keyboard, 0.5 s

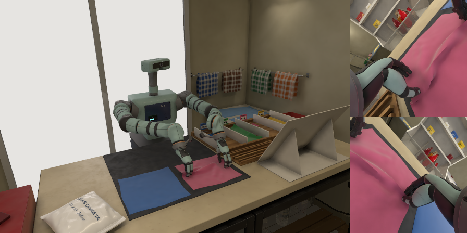R 29 582 944, 0 100 -2, 38 -2 -92, 0, tips 13 35 103, 17 47 104, 3 47 104. L 205 581 1022, -1 100 0, -37 -1 93, 40, tips 13 -13 104, 18 -65 105, 3 -65 105. Base. Camera 589, -2 31 95, 100 5 0

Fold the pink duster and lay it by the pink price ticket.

L> x24 thumb 0 -4 0 index 0 7 0 middle 0 6 0
